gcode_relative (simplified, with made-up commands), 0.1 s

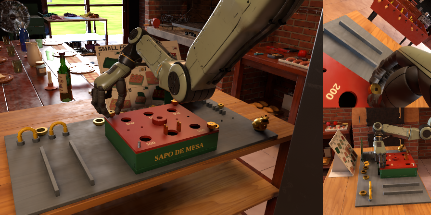R 631 207 115, 0 0 -100, -23 97 0, 19, tips 19 37 149, 31 74 150, 9 76 150, -13 48 76. Base. Camera -285 308 522, 88 -27 -39, -28 -96 3

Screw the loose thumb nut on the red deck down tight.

G91 G1 X0.0 Y0.0 Z0.0 A0.0 B0.2 C-9.3 S4.1
M100 (middle) -0.7 -1.0 -1.1
